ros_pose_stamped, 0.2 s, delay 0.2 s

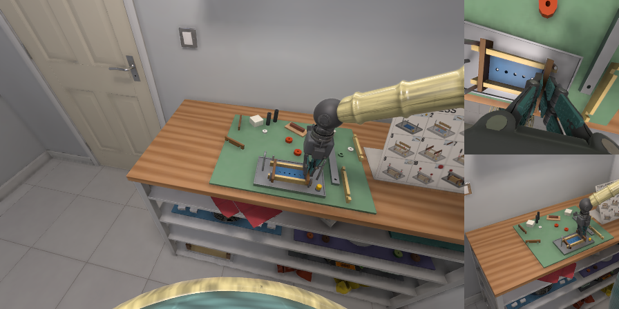R 653 -250 77, 0 0 -100, -19 -98 0, 8. Base. Camera 132 3 641, 71 3 -70, 5 -100 0
pose: {position: {x: 0.6526, y: -0.2496, z: 0.0766}, orientation: {x: -0.995, y: 0.095, z: -0.001, w: 0.001}}
gripper: {position: 0.0083}
base: {forward: 0.0000, left: 0.0000, turn_left: 0.000}

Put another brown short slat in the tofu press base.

pose: {position: {x: 0.6522, y: -0.2502, z: 0.0546}, orientation: {x: -0.995, y: 0.099, z: -0.001, w: 0.002}}
gripper: {position: 0.0005}
base: {forward: -0.0001, left: 0.0000, turn_left: 0.000}
